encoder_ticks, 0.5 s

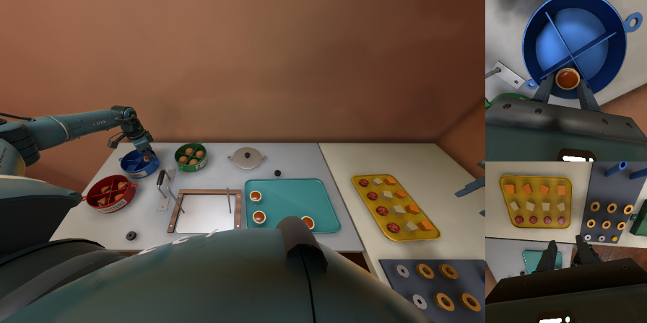R joints 72 79 -64 103 -91 99 80, 406 -432 236, 0 0 -100, -84 -55 0, 37. L joints 71 65 -95 61 -86 67 -41, 466 545 41, 1 0 -100, 59 81 0, 45. Torso joints 488. Base. Head 16 49. Camera 105 21 563, 63 18 -75, 27 -96 0
2863,2949,1325,3222,1009,3172,2959,37,2858,2789,971,2739,1067,2809,1584,45,488,0,0,2048,2225,2603

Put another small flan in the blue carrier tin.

2863,2949,1325,3222,1009,3172,2959,37,2902,2821,984,2791,1049,2862,1607,51,488,0,0,2048,2224,2603
